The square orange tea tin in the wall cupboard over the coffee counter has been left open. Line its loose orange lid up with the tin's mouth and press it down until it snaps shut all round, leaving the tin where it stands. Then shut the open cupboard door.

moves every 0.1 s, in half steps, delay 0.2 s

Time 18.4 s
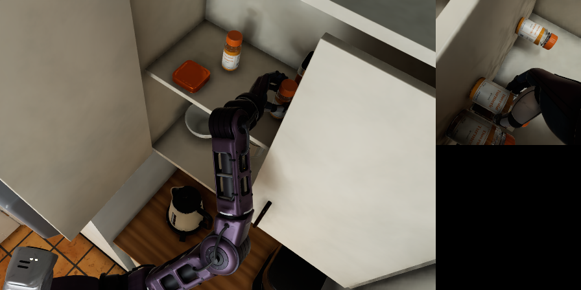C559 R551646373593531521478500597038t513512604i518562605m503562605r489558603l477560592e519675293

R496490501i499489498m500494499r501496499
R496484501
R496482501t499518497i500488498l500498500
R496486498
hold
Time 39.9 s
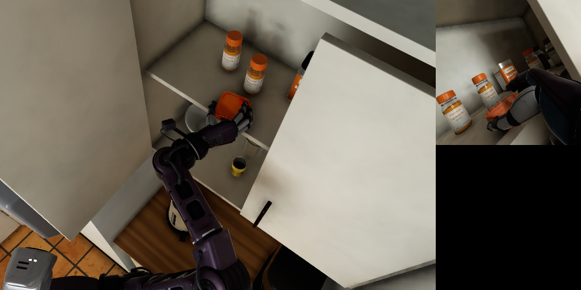C559 R521654370527512596592468479066t517500605i518575607m504580606r489585602l475582589e517671275

R499466496
R500466493
R499478496l502499500
hold
hold
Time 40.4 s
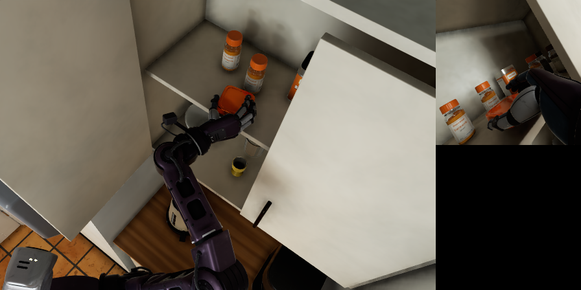C559 R522648369526512596592468479065t517501606i518575607m504580606r489586601l475583589e515670275

hold
hold
R512480496500502497500
R531458492499504496500
R552438489500506493500
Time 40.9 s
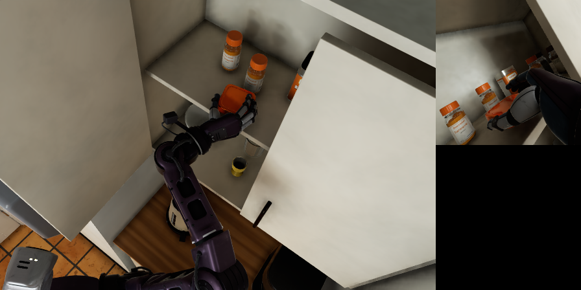C559 R523645369527512596592467478065t517501606i518575607m504580606r489585601l475583589e516670275

R563428491500508493500
R569428499498510491500e505502521
R572434509498512491500e505502534
R577446523499512488500e508508551
R579454536500512487500e510516567
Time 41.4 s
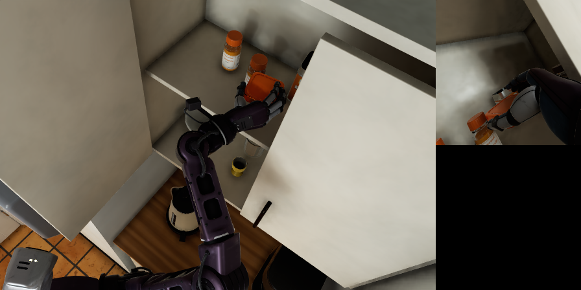C559 R538631368534512593588462473065t517501606i518575607m504580606r489585601l475582589e516670278

R579468546500512490500e509518576
R575480551501512492500e497512577
R568490554501510492500e487508574
R558498554501508492500e482508573
R543502548501506494500e483510567
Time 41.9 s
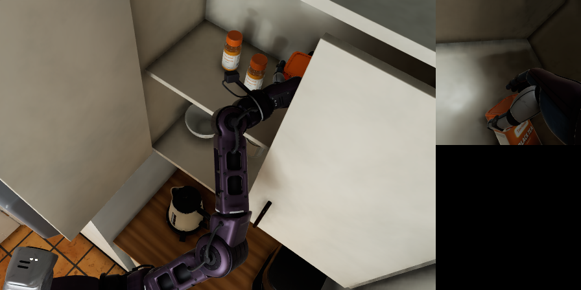C559 R558624379543509590582455465065t517501606i518575607m504580606r489585601l475582589e516673294

R531504539500504497500e484510556
R517502523500502497500
hold
hold
hold
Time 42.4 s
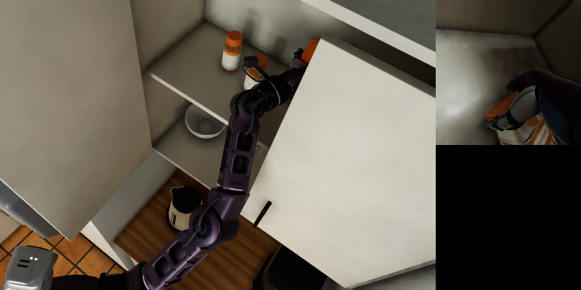C559 R566624387546508588580453463065t517501606i518575607m504580606r489585601l475583589e513674305

hold
hold
R497502500503502498500
R496506498505504494500
R496510498505502494500
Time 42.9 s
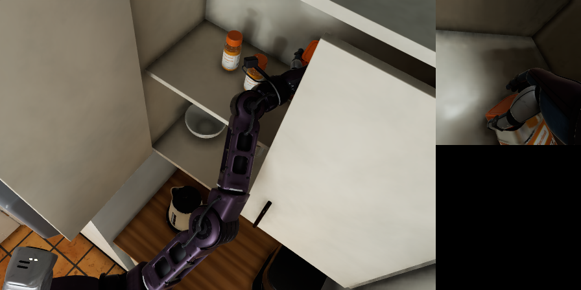C559 R566625386547507588579452462065t517501606i518575607m504580606r489585601l475583589e513674305

R498512497
R499510498
R499508498
R500506500
R504502502
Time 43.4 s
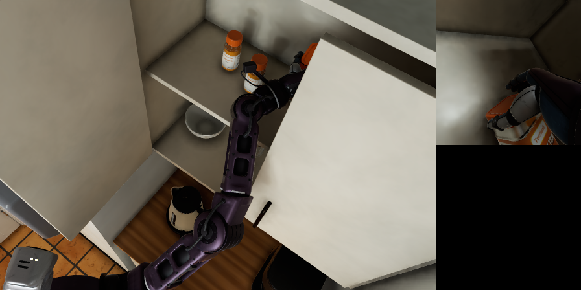C559 R566627386547504588578451460065t517501606i518575607m504580606r489585601l475583589e515675303

R504500502500500503500
R503500500499500508500
R502502499497500512500
R500502500496500515500r500497501
R499504498496500515500
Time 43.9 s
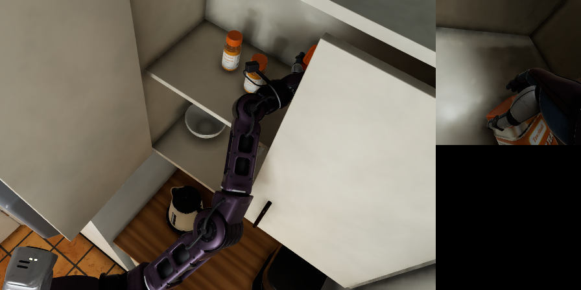C559 R568628387547507588580455461065t517501606i518575607m504580606r490584602l475583589e515675304

R497504500497500512500
R497506500497500510500
R496506498
R496504498500502503500
hold
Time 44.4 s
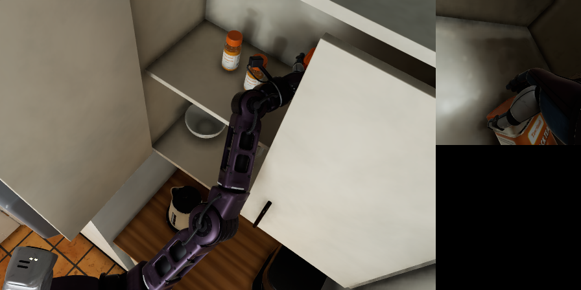C559 R568629387546514588584461462064t517501606i518575607m504580606r490582602l475583588e513675306

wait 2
Rt496507501i500502500r499500500l502499500
Rt496499500i500507500m500504500r499503500l502502499
Rt496491498i500511498m500508499r499506500l502503499
Rt496489497i500510497m500509499r500504500
Rt497490497r500505500l501503498
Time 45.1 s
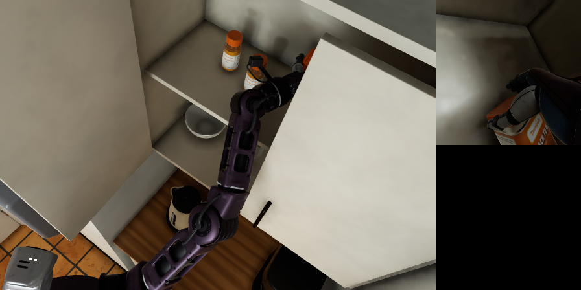C559 R568629387546514587584462462070t516499606i518581607m503582606r490584602l475584588e512675306

Rr500503500l501503498
Rt500498500
Rl500504498
Rt500501501
Rl499503498
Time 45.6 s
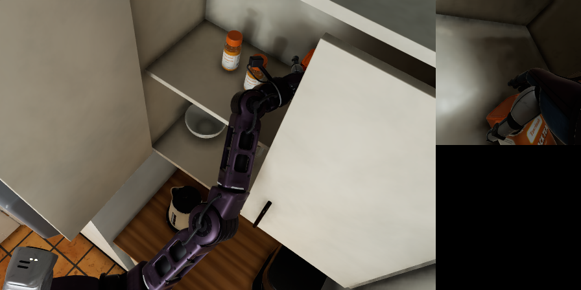C559 R568629387547514587584462461081t512488603i518585605m503590605r490590602l477585587e512675306

Rl499501500
hold
R494492495
R487480490
R479474485493498498500
